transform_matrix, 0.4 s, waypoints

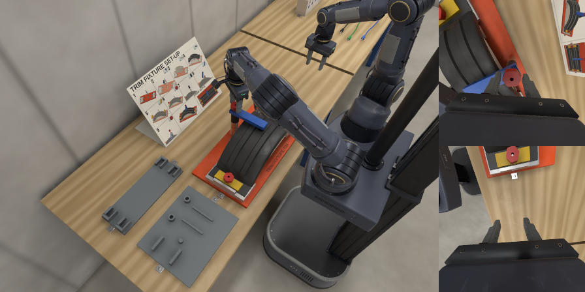R 348 -261 212, 0 0 -100, 100 -9 0, 50. L 504 119 190, 0 1 -100, 85 -53 0, 47. Base. Camera 66 834 1046, 35 -48 -80, -81 -58 -1
right matrix: 0.090 0.996 -0.001 0.348 0.996 -0.090 0.000 -0.261 0.000 -0.001 -1.000 0.212; gripper: 0.050
left matrix: 0.528 0.849 -0.001 0.504 0.849 -0.528 0.005 0.119 0.004 -0.003 -1.000 0.190; gripper: 0.047
base: 0.000 0.000 0.000

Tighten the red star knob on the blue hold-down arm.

left matrix: 0.137 0.991 0.000 0.504 0.991 -0.137 0.000 0.119 0.000 0.000 -1.000 0.190; gripper: 0.008
